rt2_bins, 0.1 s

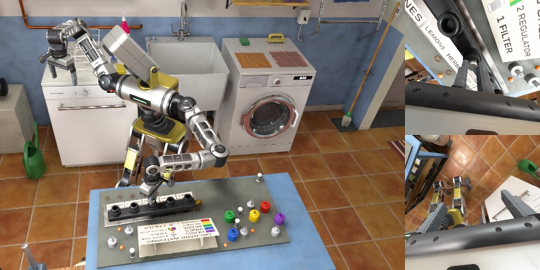R 251 -316 418, 0 0 -100, 0 -100 0, 110. L 431 266 108, 0 0 -100, 100 -5 0, 18. Base. Camera 1243 800 1316, -70 -29 -65, -44 90 8

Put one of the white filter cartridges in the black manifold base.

0 128 128 128 128 128 128 0 128 128 127 128 128 128 227 128 128 128
